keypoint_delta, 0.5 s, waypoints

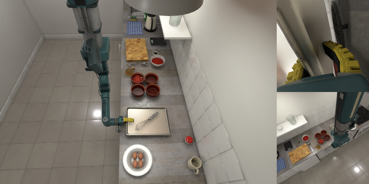R -7 1236 553, 100 -5 5, 5 100 0, 3. Base. Camera 1298, 2 82 57, 100 -3 0

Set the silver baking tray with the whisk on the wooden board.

R486443500499496499500487499 B500500500
